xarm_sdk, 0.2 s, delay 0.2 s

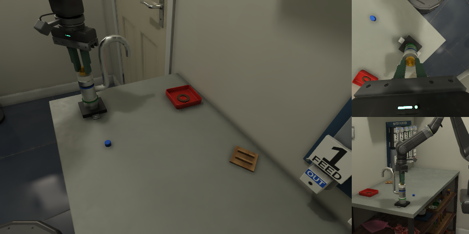R 559 61 160, 0 0 -100, -45 89 0, 24. Base. Camera 324 -521 481, 58 48 -66, 68 -73 7
arm.set_servo_cartesian([559.0, 60.6, 160.2, 179.9, 0.2, -153.0])
arm.set_gripper_position(183)
base.move(0.0, 0.0, 0.0)

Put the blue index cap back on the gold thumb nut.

arm.set_servo_cartesian([558.8, 60.4, 164.9, 179.9, 0.1, -152.0])
arm.set_gripper_position(291)
base.move(0.0, 0.1, 0.0)
